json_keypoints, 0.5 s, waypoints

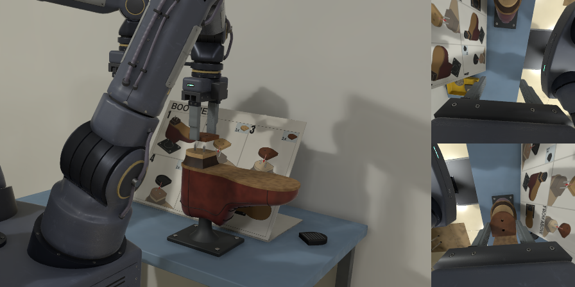R 403 -172 248, 0 0 -100, 100 -3 0, 55. L 405 32 288, 0 0 -100, -100 3 0, 75. Base. Camera -563 -766 470, 85 49 -21, 51 -86 6
{"right": {"points": [403.1, -171.4, 368.1, 366.1, -170.7, 248.0, 440.6, -172.9, 248.2]}, "left": {"points": [404.9, 33.0, 407.5, 357.9, 34.0, 287.4, 452.5, 30.9, 287.6]}, "base": [0.0, 0.0, 0.000]}

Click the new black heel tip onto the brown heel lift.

{"right": {"points": [403.3, -166.2, 365.0, 373.1, -165.3, 245.0, 434.1, -167.1, 245.1]}, "left": {"points": [404.5, 57.0, 403.7, 357.2, 58.7, 283.7, 451.8, 55.6, 283.7]}, "base": [-0.1, -0.1, 0.000]}
